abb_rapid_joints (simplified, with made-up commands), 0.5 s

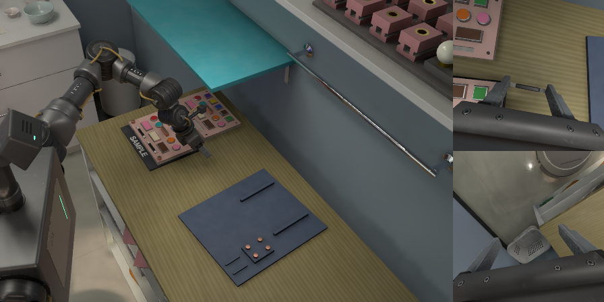R joints -17 134 21 114 -68 37 137, 416 -450 257, 0 0 -100, 0 100 0, 110. L joints 110 68 -120 114 -63 -22 -31, 526 489 59, 45 14 -88, 30 -95 0, 68. Torso joints 622. Base. Camera 421 -803 1289, 10 71 -69, 99 -14 0
T_ROB_R: MoveAbsJ [-17.4,134.2,21.4,113.9,-68.3,36.6,136.6], v10, fine, tool0;
T_ROB_R: g_MoveTo 110.0;
T_ROB_L: MoveAbsJ [110.4,68.3,-120.3,113.6,-62.5,-22.1,-31.3], v10, fine, tool0;
T_ROB_L: g_MoveTo 68.0;
Set_torso [621.9];
Set_base [0.0,0.0,0.0];

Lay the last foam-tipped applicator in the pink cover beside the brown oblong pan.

T_ROB_R: MoveAbsJ [-17.5,134.3,21.4,113.8,-68.3,36.6,136.6], v10, fine, tool0;
T_ROB_L: MoveAbsJ [109.2,77.6,-118.1,96.1,-58.0,-14.1,-53.6], v300, fine, tool0;
T_ROB_L: g_MoveTo 66.0;
